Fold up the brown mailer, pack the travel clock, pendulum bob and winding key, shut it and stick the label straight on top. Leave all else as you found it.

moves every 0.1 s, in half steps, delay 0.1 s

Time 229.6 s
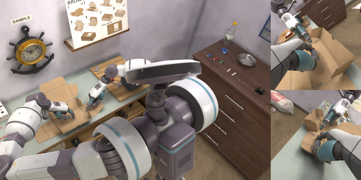C548 R475840521496600497420495440000t545595617i542638648m507550580e605765534 L426836481497600498419497441000t545404617i537374653m508450580e399763360

Ri497497502 L473458478497476484500i502491497
Ri496496502 L462490463496466472500i502491497
R498524496i496496502 L457510459496460466500
L455520457496458464500i501498499
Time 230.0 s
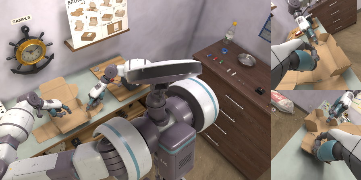C548 R475840520496600497420495440000t545595617i541637649m507550580e604764533 L421827476511599496432505427000t545404617i540366650m508450580e397758353

Ri496496502 L459522457496456464500
L463518459496456464500e510500437
L466516462496456466500i500499500
L468514464496458466500
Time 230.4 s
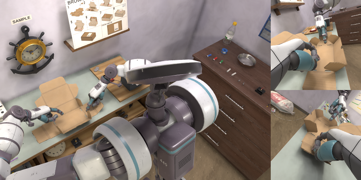C548 R475840520496600496421494440000t545595617i541636649m507550580e605765533 L414830467537593501461517409000t545404617i540364650m508450580e399759339

Ri496496502 L470514466496458464500
R500522500 L472510468496456464500
L474508470496456466500
L476506472498456466500
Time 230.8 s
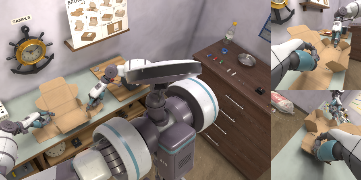C548 R475840520496600496421494439000t545595617i540637650m507550580e605765533 L409831460557581514497519402000t545404617i540364650m508450580e402759327

L478504474498456466500e515492451
L477502478496458464500e513488455
L477498482496458464500
Ri496496501 L479498485496456466500e523502455
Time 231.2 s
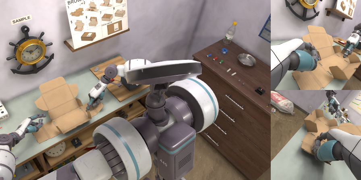C548 R475840520496600496421494439000t545595617i540637650m507550580e605765533 L405829456569565532532513406000t545404617i540364650m508450580e405757316

L479496487498458466500e529510454
L481496489498464472500e527512462
Ri496495502 L484498493497472478500e520510471
R498522500 L490498499499484488500
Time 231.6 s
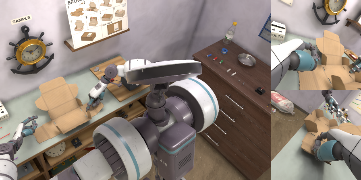C548 R475840520496600496421494439000t545595617i540637649m507550580e605765533 L401827454570550551558500419000t545404617i540364650m508450580e410758307

hold
hold
hold
hold
Lt500511512i499496498m500500506
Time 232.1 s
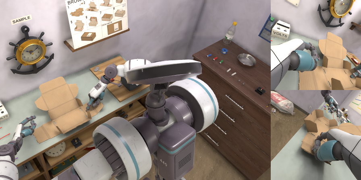C548 R475840520496600496421494439000t545595617i540637649m507550580e605765533 L400827454569548554562498422000t545404617i540364650m508450580e412758305

Lt499545534i495488492m500489533
Ri496495502 L498504502500500498500t489598535i492484488m499453557
Lt480618507i492484487m498402546
Ri496494503 Lt479594483i494490490m498402517
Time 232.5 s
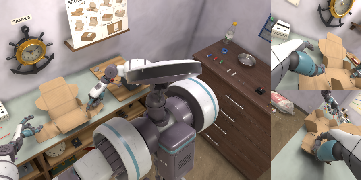C548 R475840520496600496421494439000t545595617i540637649m507550580e605765533 L400827454570547554562498422060t540469656i534351641m506426629e412759306

Lt487552476i497492492m500435493
Lt496521484
Lt494508491m500493496
Ri497495502 Lt498502497
